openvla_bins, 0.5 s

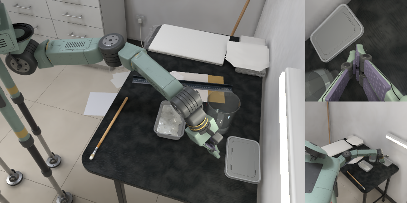R 210 168 873, 47 68 57, -73 66 -19, 0. Camera 828, 1 -68 -73

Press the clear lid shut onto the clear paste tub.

176 145 117 93 125 77 0
